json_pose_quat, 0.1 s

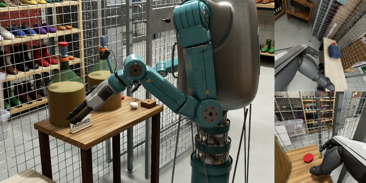R 517 -465 65, 59 35 -73, 51 -86 0, 41, tips 15 8 124, 15 85 125, 6 43 74. L 385 409 292, 78 -33 -53, -11 -91 41, 96, tips 15 12 123, 21 -106 124, 4 -106 125. Base. Camera -132 1377 705, 30 -90 -32, -95 -32 0
{"right": {"position": [0.517, -0.465, 0.065], "rotation": [0.098, -0.897, -0.247, -0.353], "gripper": 0.041, "thumb": [0.015, 0.008, 0.124], "index": [0.015, 0.085, 0.125], "middle": [0.006, 0.043, 0.074]}, "left": {"position": [0.385, 0.409, 0.292], "rotation": [0.212, 0.872, 0.046, 0.438], "gripper": 0.096, "thumb": [0.015, 0.012, 0.123], "index": [0.021, -0.106, 0.124], "middle": [0.004, -0.106, 0.125]}, "base": [0.000, 0.000, 0.000]}

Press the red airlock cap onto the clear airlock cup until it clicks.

{"right": {"position": [0.521, -0.465, 0.064], "rotation": [0.097, -0.897, -0.247, -0.352]}}
